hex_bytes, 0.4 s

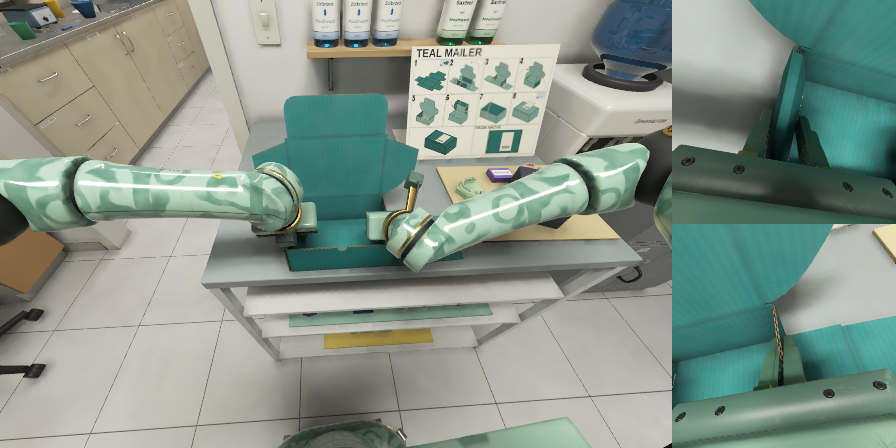R 109 409 369, -4 62 78, 100 0 5, 2. L -91 417 326, 0 91 41, 100 -3 7, 30. Base. Head -8 50. Camera 455, 0 76 64, 100 0 0

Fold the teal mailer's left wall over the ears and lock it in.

83E7FD7CF7F27FD807E7B7D679D8498217F3810FFF800800800800800
